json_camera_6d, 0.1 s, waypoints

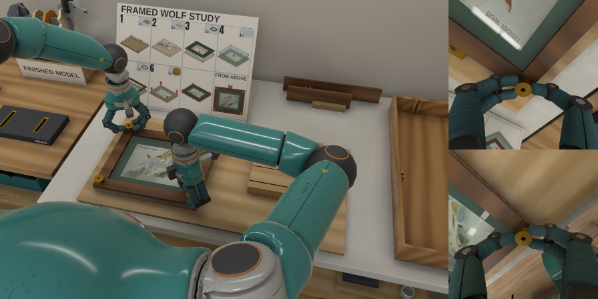R -80 115 983, 2 69 73, 55 60 -59, 16, tips 0 -18 130, 12 15 130, -12 14 130. L -267 -57 1155, 1 69 73, -93 28 -25, 16, tips 0 18 129, 12 -14 130, -12 -15 130. Base. Camera 1636, -2 -69 -73
{"right": {"position": [-0.080, 0.115, 0.983], "rotation": [0.838, -0.408, 0.363, 0.545, 0.600, -0.586], "gripper": 0.016, "thumb": [0.000, -0.018, 0.130], "index": [0.012, 0.015, 0.130], "middle": [-0.012, 0.014, 0.130]}, "left": {"position": [-0.267, -0.057, 1.155], "rotation": [0.379, 0.670, -0.638, -0.925, 0.282, -0.253], "gripper": 0.016, "thumb": [0.000, 0.018, 0.129], "index": [0.012, -0.014, 0.130], "middle": [-0.012, -0.015, 0.130]}, "base": [0.000, 0.000, 0.000]}

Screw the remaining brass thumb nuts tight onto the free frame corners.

{"right": {"position": [-0.080, 0.119, 0.988], "rotation": [0.834, -0.412, 0.367, 0.551, 0.597, -0.583], "gripper": 0.001, "thumb": [0.000, -0.014, 0.128], "index": [0.012, 0.011, 0.128], "middle": [-0.012, 0.010, 0.128]}, "left": {"position": [-0.267, -0.057, 1.155], "rotation": [0.374, 0.673, -0.638, -0.927, 0.278, -0.251], "gripper": 0.002, "thumb": [0.000, 0.011, 0.126], "index": [0.012, -0.007, 0.126], "middle": [-0.012, -0.009, 0.127]}, "base": [0.000, 0.000, 0.000]}
